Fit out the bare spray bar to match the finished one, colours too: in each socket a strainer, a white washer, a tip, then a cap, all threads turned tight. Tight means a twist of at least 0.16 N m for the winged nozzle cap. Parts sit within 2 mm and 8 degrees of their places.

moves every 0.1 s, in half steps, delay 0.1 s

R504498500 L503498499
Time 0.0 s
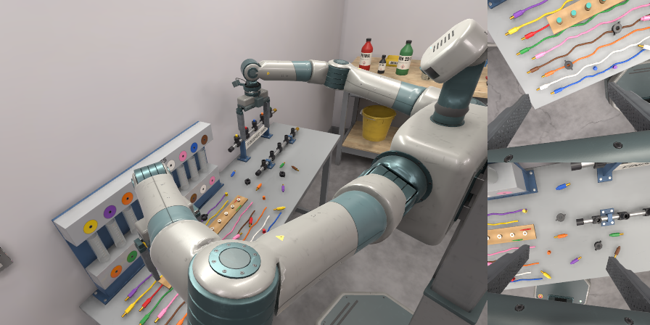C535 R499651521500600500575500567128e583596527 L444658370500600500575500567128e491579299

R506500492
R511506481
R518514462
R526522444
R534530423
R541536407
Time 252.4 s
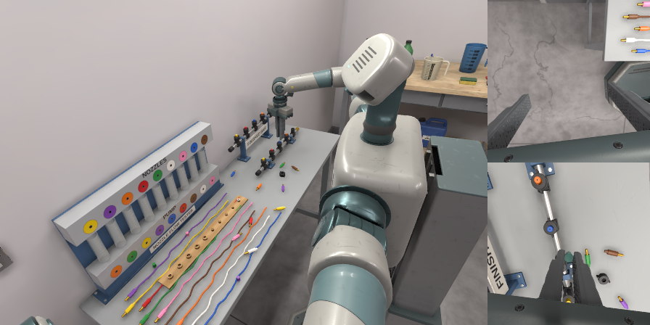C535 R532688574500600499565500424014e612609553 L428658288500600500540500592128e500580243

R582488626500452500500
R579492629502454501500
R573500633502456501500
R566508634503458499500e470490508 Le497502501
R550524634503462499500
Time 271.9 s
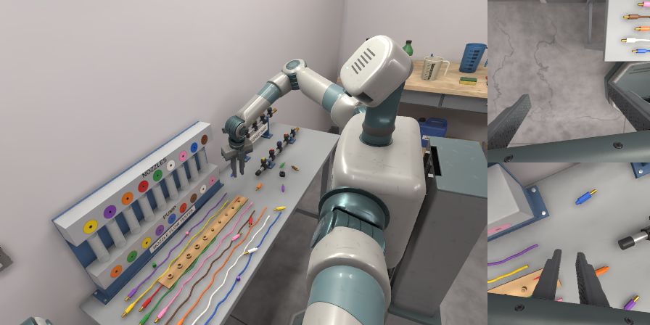C535 R472699507492599515587499550025e538600543 L428658288500600500540500592128e500580243

R417504375505468504500
R417502375505468504500
R418502374504468506500
R418502374502470505500
R418502374502470505500e399510405
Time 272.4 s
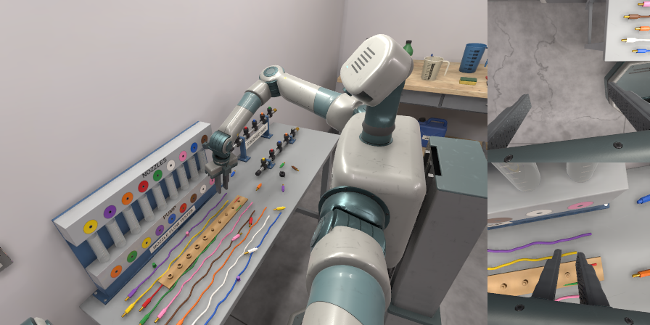C535 R455700483487598516574499567025e516600528 L428658288500600500540500592128e500580243

R417502375502470505500e405506401
R417502375504470506500
R417502375504472506500
R417502375502472505500
R415502375502474505500
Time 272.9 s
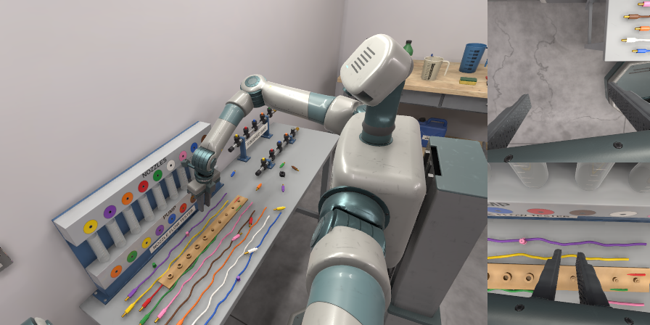C535 R438700458481597515559499580025e498602508 L428658288500600500540500592128e500580243

R417502375502474505500
R417502375501476507500
R417500375501476507503
R417500375501478507500
R417504375502478505500
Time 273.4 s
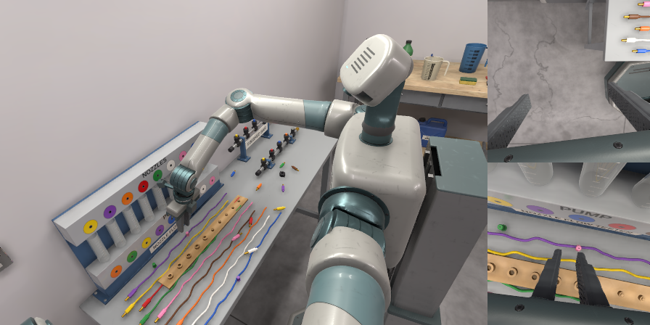C535 R423701436476596513546499589026e488606491 L428658288500600500540500592128e500580243

R415514379500480504500
R417526389500482504500
R427542415500486504500
R442552444500490504500
R462550472500494504500
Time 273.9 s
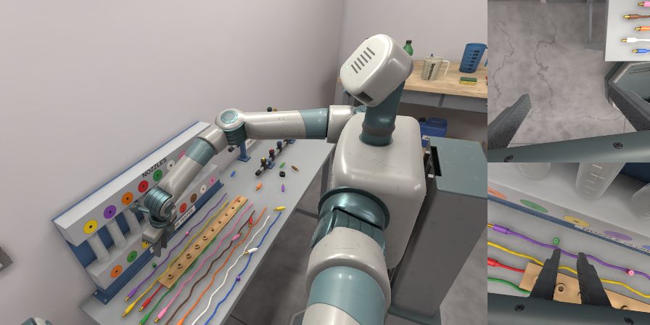C535 R405706412473596510534499594028e480616462 L428658288500600500540500592128e500580243

R477540492500496504500
R491524500
R497512503
hold
hold
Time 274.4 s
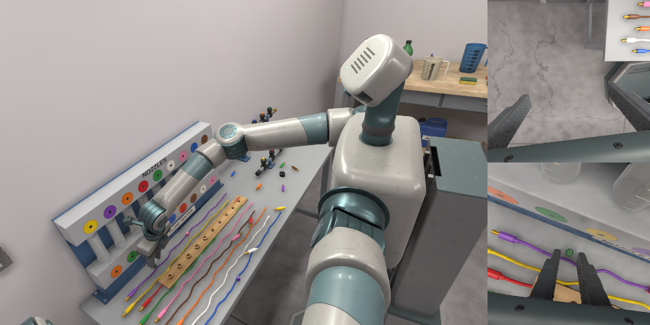C535 R400713410471595510531500595028e480621458 L428658288500600500540500592128e500580243

hold
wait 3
R505498503
R505496504
R505496504
hold
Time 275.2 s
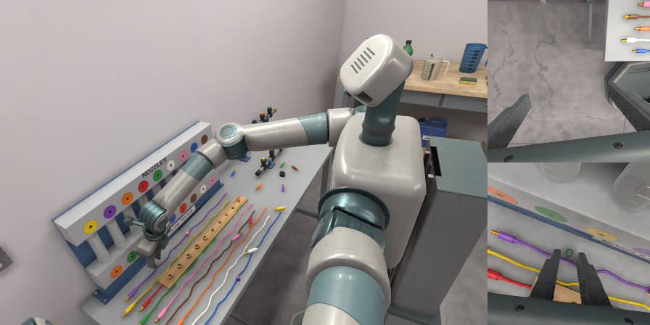C535 R400713410471595510531500595028e480621459 L428658288500600500540500592128e500580243

hold
hold
R501506503
R498512504
R497520503
R494522504
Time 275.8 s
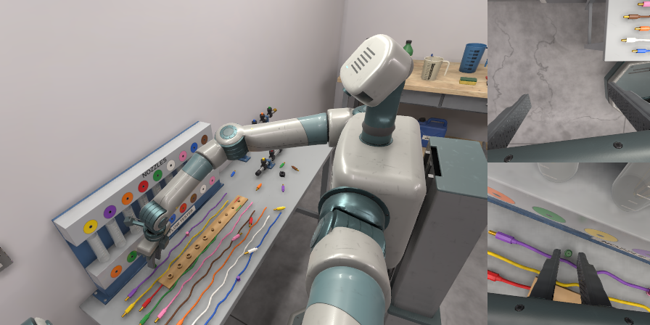C535 R400714411471595510531500595028e480622458 L428658288500600500540500592128e500580243

R497522503
R497518503
R499512502
hold
hold
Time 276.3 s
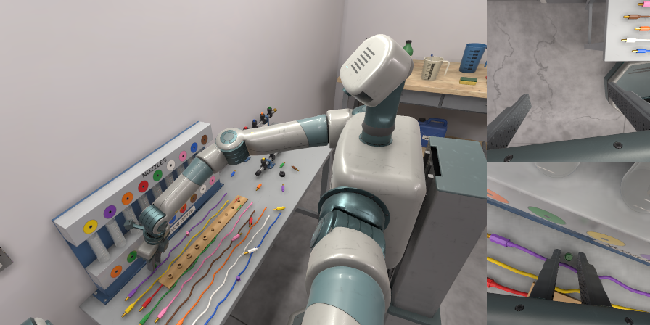C535 R399718411471595510531500595028e481625456 L428658288500600500540500592128e500580243

R504498502500500500481
hold
hold
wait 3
R506484501
R511470501
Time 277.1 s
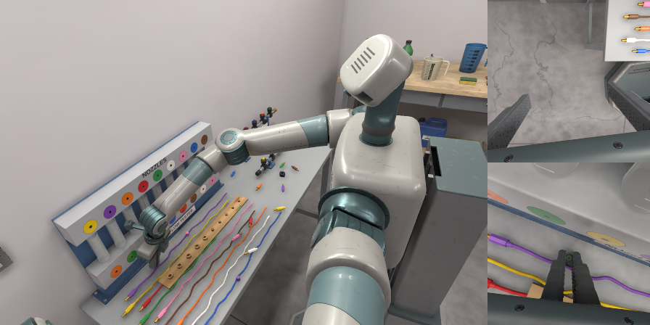C535 R399718411471595510531500595011e481625456 L428658288500600500540500592128e500580243

R523452506
R537440519500504500500
R556440546500508500500
R571446575500514500500
R582460598500518500500
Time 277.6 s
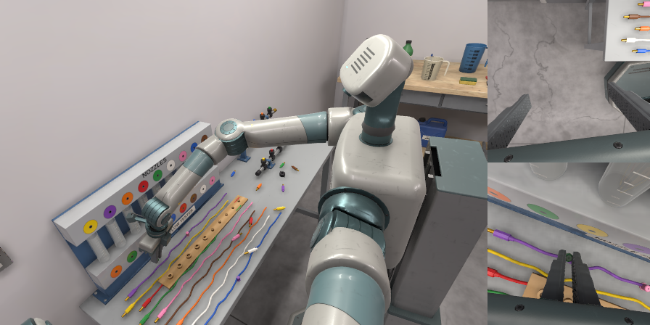C535 R405709415471595511534500594011e481615468 L428658288500600500540500592128e500580243

R589474612500522500500e529452617 Le496504500
R590482619499524497500e534460613
R589488623499526497500
R589490623499528497500
R589492623501530498500
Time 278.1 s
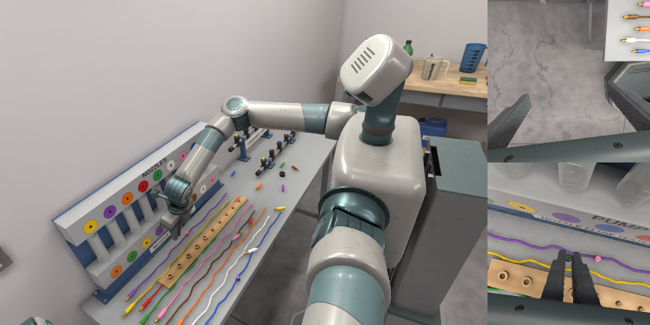C535 R421705436472595515547500588011e489607491 L428658288500600500540500592128e500579243

R589492623501532498500
R589492623501534498500
R589490623500534500500
R589490621500536500500e563482589
R589492621500536500500
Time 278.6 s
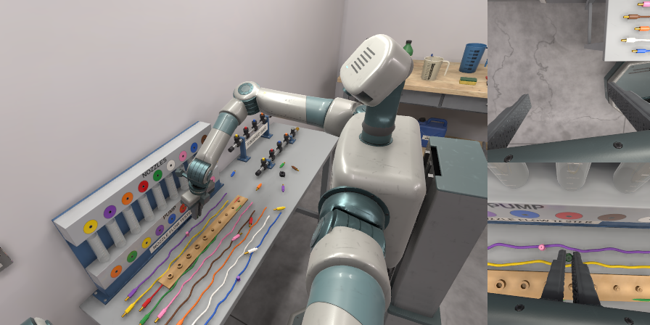C535 R437703460476595520565500576011e500603511 L428658288500600500540500592128e500579243

R589492621501538498500
R588490620501538498500
R588492620501540498500
R587492622501540498500e582492575
R587492622500540500500e589488574
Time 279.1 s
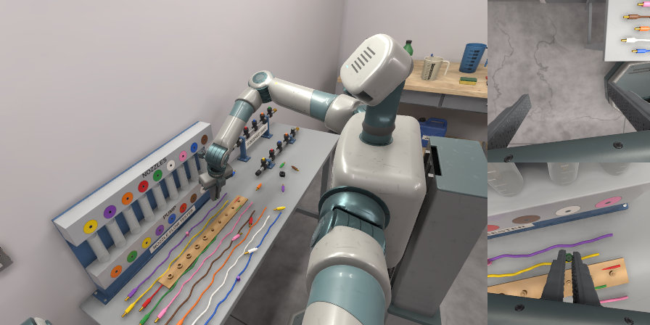C535 R453702481482595525581500559011e512601525 L428658288500600500540500592128e500579243

R587490622500540500500
R589490621500542500500
R589492621501542498500
R588492620501542498500
R588492620501542498500e605494555
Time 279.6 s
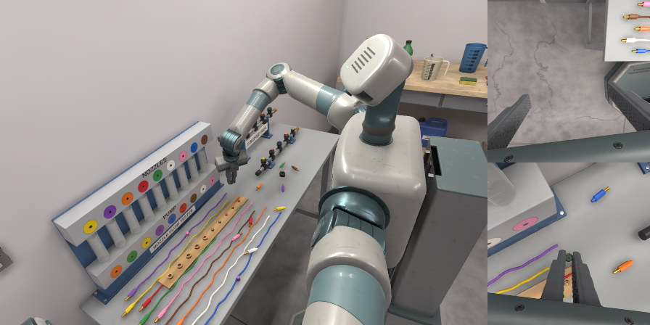C535 R469700505489595529594500535011e532600540 L428658288500600500540500592128e500580243

R588492620500542500500
R588492620500542500500
R588492620500542500500
R587490622500542500500
R589490623501542498500e604502528
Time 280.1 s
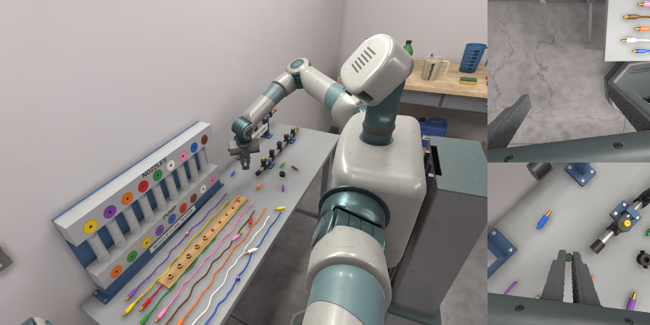C535 R488699530499595530600500504011e558600551 L428658288500600500540500592128e500580243

R589492621501540498500e602500523
R588492620501540498500e597508519
R586492619502540501500e602524517
R588492620502540501500e600532513
R589492621502538501500e589528508
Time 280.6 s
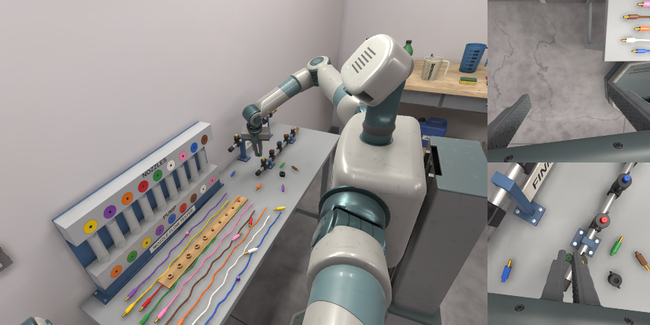C535 R503697552507595530598500479011e574601554 L428658288500600500540500592128e500580243

R589490621500538500500e580518504
R587490622501536498500e572508501
R588490620501536498500
R586490619503534499500
R586492619502532501500
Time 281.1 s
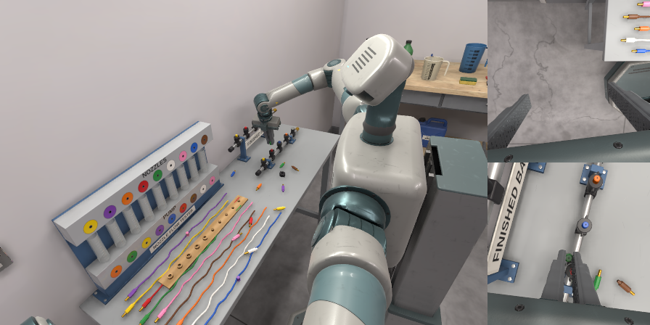C535 R521696578515595527588499453011e593606555 L428658288500600500540500592128e500580243

R588492620502530501500
R588492620500530500500
R588490620501528498500
R588490620503526499500e514500498
R587492617503524499500
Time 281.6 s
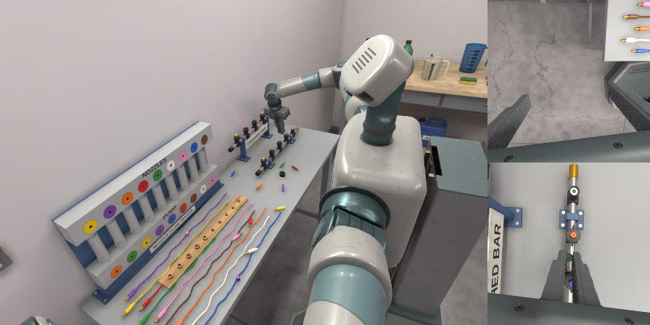C535 R538695601520595523577499436011e601608555 L428658288500600500540500592128e500580243

R584498614502522501500
R572508597502518501500
R559516578502514501500
R536522550
R520524527503504499500
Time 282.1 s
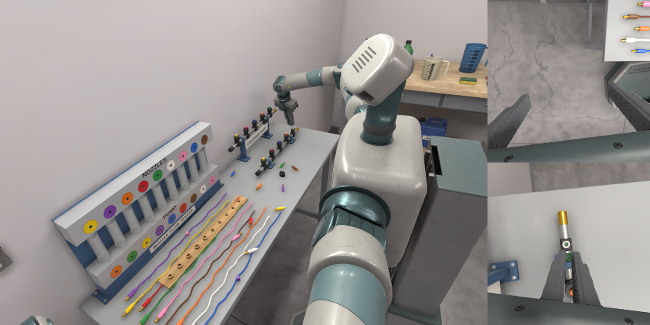C535 R552696621522595520568499426011e600609555 L428658288500600500540500592128e500580243

R508518510
hold
hold
hold
hold
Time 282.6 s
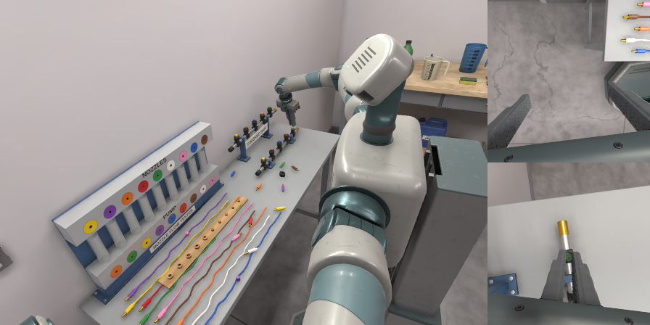C535 R554699623523595521567500426011e599609555 L428658288500600500540500592128e500580243

hold
hold
R500498496
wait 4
R501508498
R501516498
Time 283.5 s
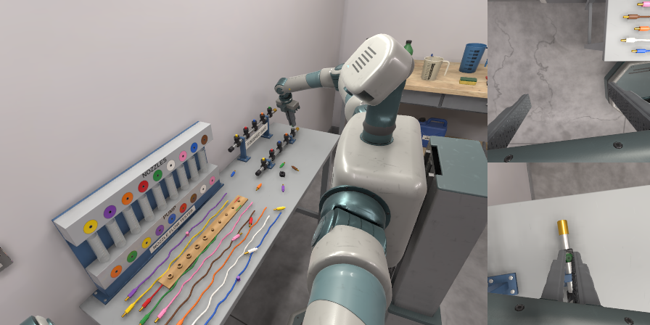C535 R553699623523595521567500426011e599609555 L428658288500600500540500592128e500580243

R503522499
R503522499
R503516499
hold
hold
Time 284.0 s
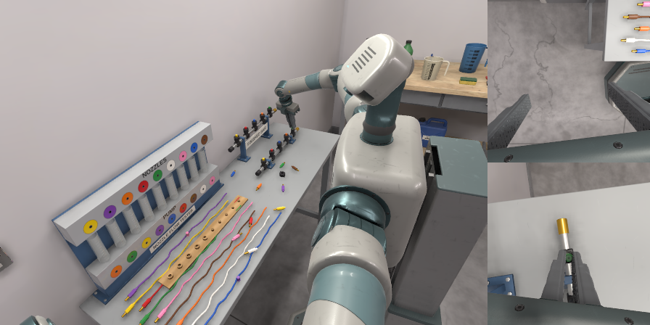C535 R553703623523595521567500425011e597611555 L428658288500600500540500592128e500580243

hold
hold
R501498498500500500512
hold
hold
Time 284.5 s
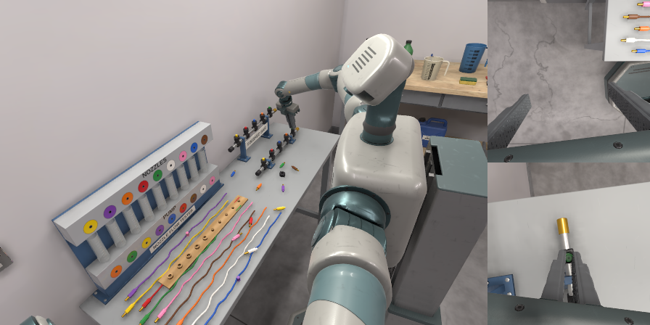C535 R553703623523595521567500425012e597611555 L428658288500600500540500592128e500580243

hold
R503498499
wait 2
R503486499
R501474498
R497462488500498500500
R493460472499496502500
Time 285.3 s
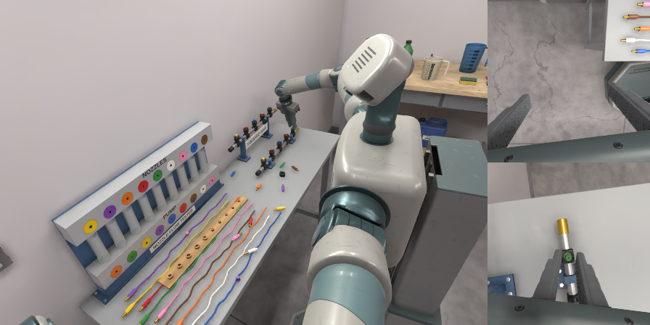C535 R553701623523595521567500426023e598610555 L428658288500600500540500592128e500580243

R486468440497488503500
R479480413496478505504
R473492388493464506500
R468502375492456507503
R465508367490448508500
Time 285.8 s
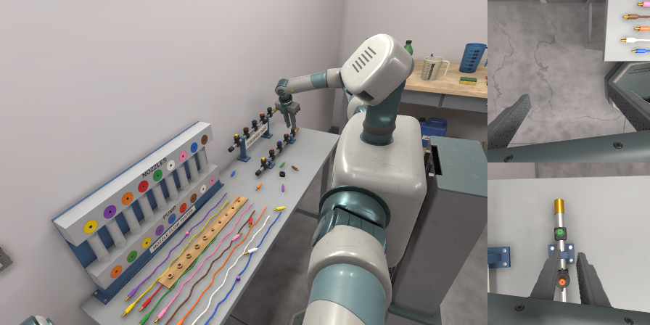C535 R549697607517596521578500437030e610610553 L428658288500600500540500592128e500580243

R463512361488442508504
R464514360484438506500
R464514360484434506504
R464514360482432505500
R466516361481430502504
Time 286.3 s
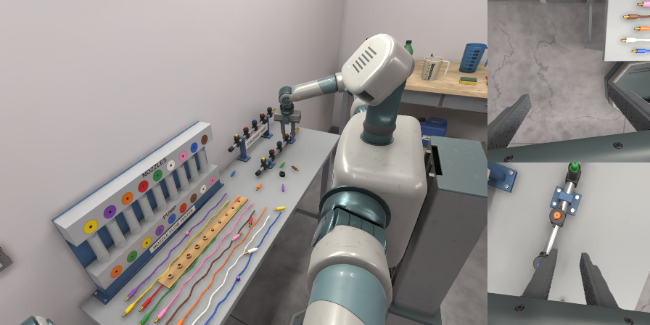C535 R542699583506598518595500470038e617612551 L428658288500600500540500592128e499580243

R464514360481430502500
R464514360482432501500
R464516360482436501500e472490509 Le497502501
R463516361483440499504e456486515
R466522365484444497500e441484517
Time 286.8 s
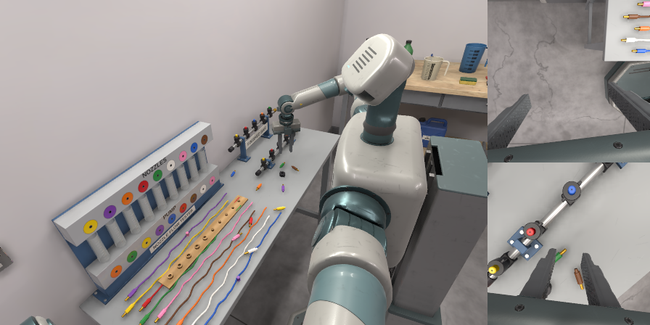C535 R534703554499600507598500518046e616612552 L428658288500600500540500592128e499580244

R468528370486450496500e432486517
R476540394490460498500e435496516
R483546422492472498500e443504513
R491544454494482499500e462512506 Le497500501
R498536477e476512504
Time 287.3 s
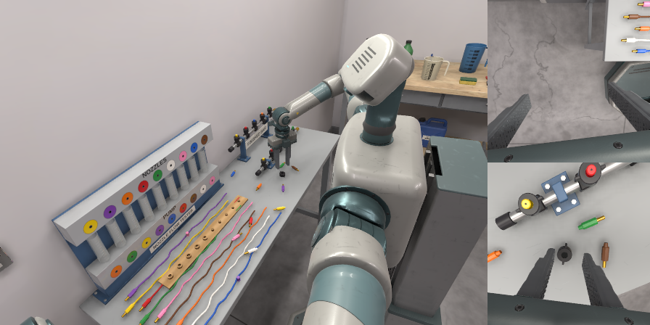C535 R528710535500600501590499543046e605611554 L428658288500600500540500592128e499580244

R500524491e491512500
hold
hold
hold
hold
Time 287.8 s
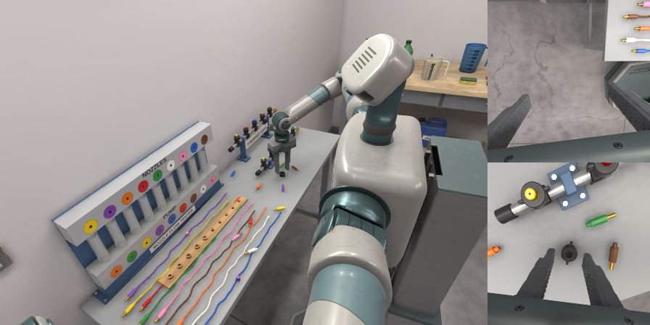C535 R528713533500600500589500545046e604612554 L428658288500600500540500592128e500580244

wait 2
R503506499
R503514499
R503522499
R502524501
R502522501
R502518501
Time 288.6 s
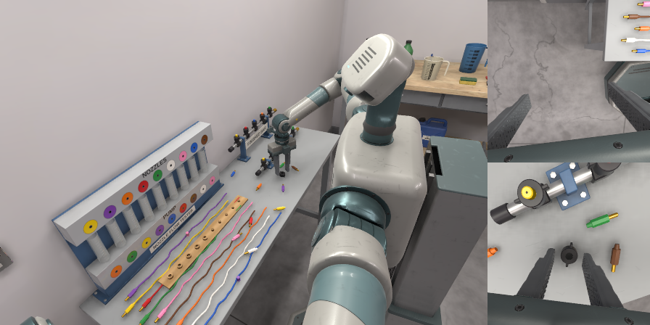C535 R528717533500600500589500545046e602613554 L428658288500600500540500592128e499580244

R503512499
hold
hold
R502500501500500500472
hold
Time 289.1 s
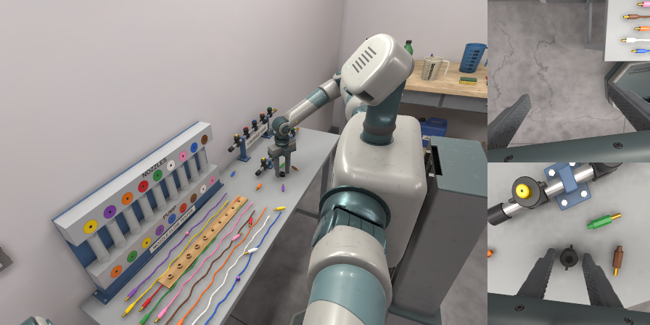C535 R528719533500600500589500545046e602614555 L428658288500600500540500592128e500580244

hold
hold
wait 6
R502486501
R502472501
R505452509
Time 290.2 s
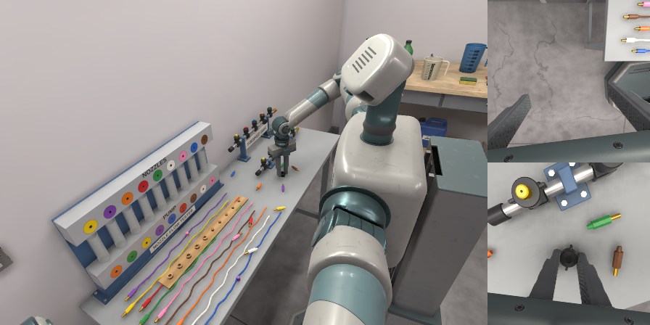C535 R528719534500600500589500545028e602614555 L428658288500600500540500592128e499580244

R509438519500504500500
R517432550500510500500
R525434580500520500500
R532446607500528500500
R536458622500534500500
